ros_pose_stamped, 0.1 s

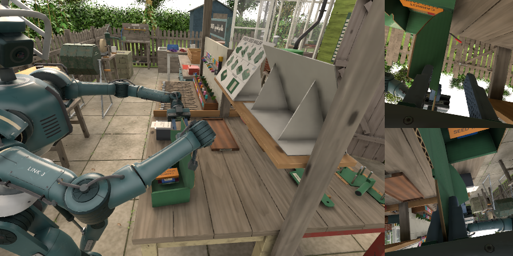R 578 -107 233, 0 76 -65, -100 0 1, 2. L 587 85 181, -1 -91 -42, 100 -1 0, 44. Base. Camera 433 -725 648, 22 85 -48, 97 -22 5
right_pose: {position: {x: 0.5780, y: -0.1074, z: 0.2327}, orientation: {x: -0.642, y: 0.643, z: 0.297, w: 0.294}}
right_gripper: {position: 0.0025}
left_pose: {position: {x: 0.5872, y: 0.0851, z: 0.1811}, orientation: {x: 0.599, y: 0.591, z: -0.384, w: 0.381}}
left_gripper: {position: 0.0435}
base: {forward: 0.0000, left: 0.0000, turn_left: 0.000}

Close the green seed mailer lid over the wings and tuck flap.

right_pose: {position: {x: 0.5802, y: -0.1087, z: 0.2306}, orientation: {x: -0.636, y: 0.647, z: 0.294, w: 0.301}}
right_gripper: {position: 0.0000}
left_pose: {position: {x: 0.5767, y: 0.0628, z: 0.1811}, orientation: {x: 0.602, y: 0.591, z: -0.385, w: 0.376}}
left_gripper: {position: 0.0461}
base: {forward: 0.0001, left: 0.0002, turn_left: 0.000}
